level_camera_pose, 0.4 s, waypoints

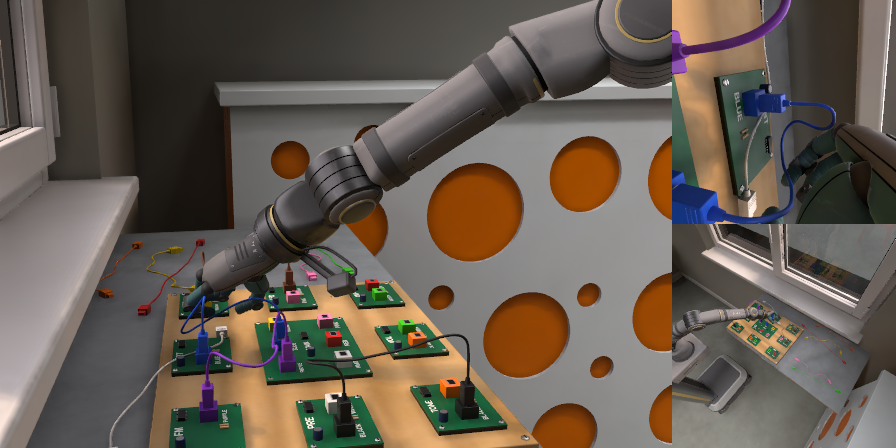R -128 282 803, -21 79 58, -94 0 -34, 12, tips 15 22 91, 15 56 92, 6 36 62. Base. Camera 1133, 0 22 98, 100 1 0
R468570451479579558406500466012t500500500i500500500m500500500 B500500500

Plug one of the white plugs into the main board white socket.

R466579454491585553402501480012
